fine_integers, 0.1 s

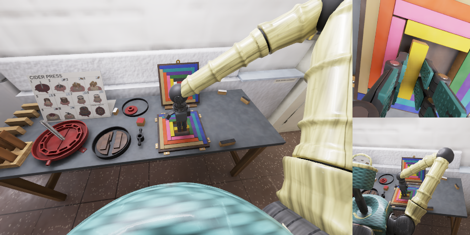R 568 -100 792, 0 -9 -100, 100 -1 0, 21. Base. Camera 129 -11 1348, 68 -9 -73, -13 -99 0
56805,-10038,79151,21852,21711,-948,2082,0,0,0

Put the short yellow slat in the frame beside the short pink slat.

56818,-10065,78230,21852,21709,-950,1318,-1,0,1
